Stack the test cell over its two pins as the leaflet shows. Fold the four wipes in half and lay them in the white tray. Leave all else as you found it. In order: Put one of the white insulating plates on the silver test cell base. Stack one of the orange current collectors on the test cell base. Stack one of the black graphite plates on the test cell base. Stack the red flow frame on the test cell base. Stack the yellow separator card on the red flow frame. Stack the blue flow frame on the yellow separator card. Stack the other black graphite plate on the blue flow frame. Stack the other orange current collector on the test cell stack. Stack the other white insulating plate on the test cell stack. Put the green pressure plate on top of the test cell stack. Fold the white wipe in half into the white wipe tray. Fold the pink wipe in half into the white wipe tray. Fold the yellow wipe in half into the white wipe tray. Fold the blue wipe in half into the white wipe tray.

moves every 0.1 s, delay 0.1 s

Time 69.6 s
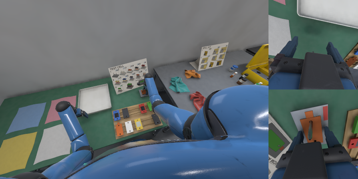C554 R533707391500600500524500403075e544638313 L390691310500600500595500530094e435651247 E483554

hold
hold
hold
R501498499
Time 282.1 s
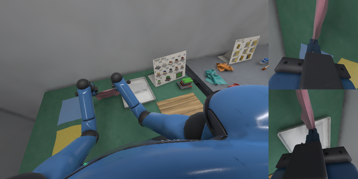C554 R466661371485592536470461587002e521642296 L419665356492594533529534410002e439645267 E483554

R544496514504502498500 L527489507505498504500
R545498515 L530492508504498504500
R545500515 L531494509
R544501515 L531497510501498503500
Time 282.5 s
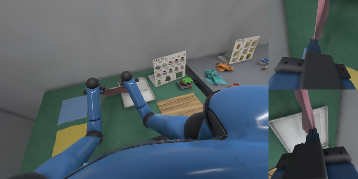C554 R481659376484590539471457586002e528645294 L435660360490591540528541413002e445645267 E483554

R543501514 L532499511
R543501514 L532500511
R542501514 L533500511
R542501514 L534500511
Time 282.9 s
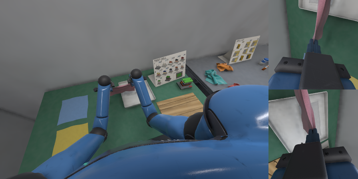C554 R497659381484590540471457586002e534646295 L451659366488591540528542414002e451643271 E483554

R541501513 L535500511
R539502512 L534500511
R536503512 L534501511
R532505511 L532503511
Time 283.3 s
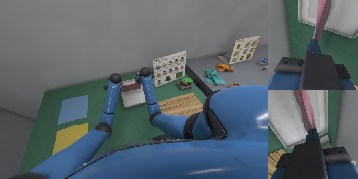C554 R513659386485591540471457586002e540647296 L467659371488591540528542414002e458640276 E483554

R529506510 L529505510
R525507509 L526506509
R521506508 L524506508
R516505506 L519506506
